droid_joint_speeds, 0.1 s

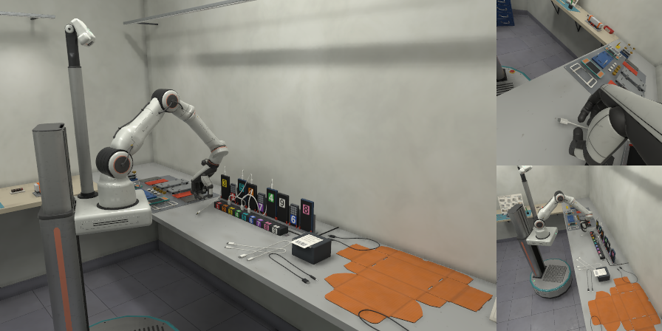R joints -26 42 94 -132 -66 81, 500 297 853, 5 -21 -98, -57 80 -20, 4, tips 24 48 155, 25 85 157, 9 61 105, -14 57 94, -30 56 84. Torso joints 577. Base. Camera 19 -1691 1538, 34 91 -24, 94 -35 -1

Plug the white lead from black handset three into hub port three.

[-0.28, 0.04, -0.05, -0.58, 0.21, 0.34, 0.97, 0.000, 0.000, 0.000, 0.000, 0.000, 0.000, 0.000, 0.000, 0.000, 0.000, 0.000, 0.000, 0.000, 0.000, 0.000, 0.000, 0.000, 0.000, 0.00]
